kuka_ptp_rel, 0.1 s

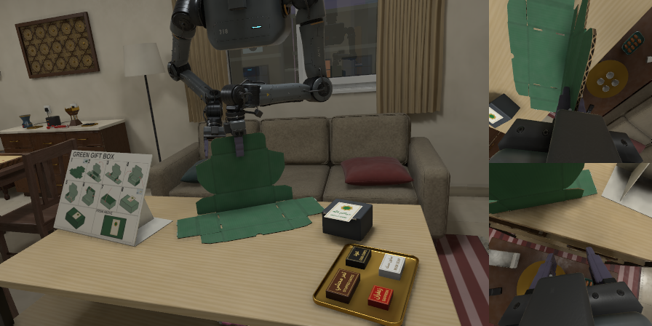R joints -46 35 -46 117 38 -24 -5, 138 -154 161, 57 15 -81, 41 -90 13, 60. L joints -2 8 -49 107 22 -100 -33, 299 17 215, 0 0 -100, -88 -48 0, 7. Torso joints 693. Base. Camera 1462 448 545, -90 -32 -29, -31 95 -10

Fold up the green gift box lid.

R: PTP_REL {A1 -0.03, A2 0.04, A3 0.01, A4 0.07, A5 0.02, A6 -0.02, A7 -0.02}
L: PTP_REL {A1 0.89, A2 0.29, A3 -2.92, A4 -0.11, A5 3.22, A6 -0.17, A7 5.86}
L: GRIP(0.4)
